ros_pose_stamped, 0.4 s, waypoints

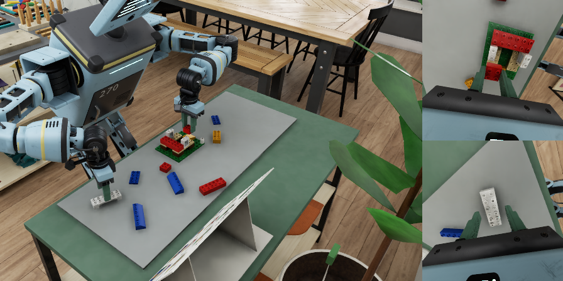R 401 -355 57, -1 -1 -100, -93 37 0, 55. L 437 49 111, 0 0 -100, -100 3 0, 30. Base. Camera 1175 -880 938, -45 66 -60, 81 59 4
right_pose: {position: {x: 0.4014, y: -0.3548, z: 0.0573}, orientation: {x: 0.559, y: -0.829, z: 0.002, w: 0.005}}
right_gripper: {position: 0.0547}
left_pose: {position: {x: 0.4365, y: 0.0491, z: 0.1114}, orientation: {x: 0.698, y: -0.716, z: -0.002, w: 0.000}}
left_gripper: {position: 0.0304}
base: {forward: 0.0000, left: 0.0000, turn_left: 0.000}

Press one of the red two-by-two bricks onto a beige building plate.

right_pose: {position: {x: 0.4013, y: -0.3548, z: 0.0573}, orientation: {x: 0.559, y: -0.829, z: 0.002, w: 0.005}}
left_pose: {position: {x: 0.4371, y: 0.0519, z: 0.0893}, orientation: {x: 0.698, y: -0.716, z: -0.003, w: 0.000}}
left_gripper: {position: 0.0004}
base: {forward: -0.0001, left: -0.0001, turn_left: 0.000}
